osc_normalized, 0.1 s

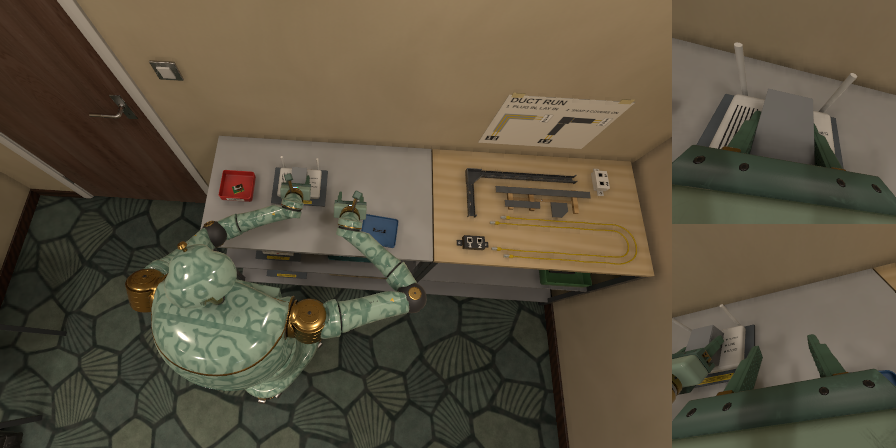R 557 -285 150, 80 9 -59, 12 -99 0, 64. L 635 -66 58, 83 9 -54, 12 -99 0, 59. Base. Camera -16 -333 1457, 33 6 -94, 18 -98 0

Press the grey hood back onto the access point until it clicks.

[0.000, 0.000, 0.000, 0.000, 0.000, 0.000, -0.16, 0.006, 0.000, -0.016, 0.000, 0.000, 0.000, 0.12, 0.000, 0.000, 0.000]
